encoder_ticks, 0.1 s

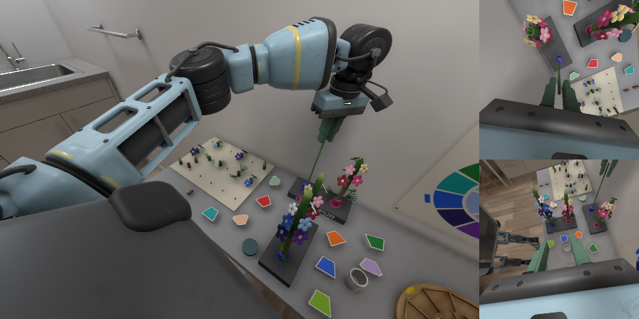R joints 113 43 -60 105 -63 80 -31, 463 -91 329, -8 67 -73, 99 12 0, 42. L joints 128 23 -90 64 -83 98 -82, 625 173 243, 0 0 -100, -83 56 0, 14. Torso joints 399. Base. Head 44 42. Camera 176 58 524, 53 52 -67, 70 -71 0
3337,2535,1363,3242,1336,2964,1698,42,3506,2305,1021,2775,1105,3164,1115,14,399,0,0,2048,2553,2528

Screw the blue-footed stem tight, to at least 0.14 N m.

3337,2535,1363,3242,1336,2964,1698,42,3507,2305,1022,2774,1105,3165,1114,0,399,0,0,2048,2553,2528
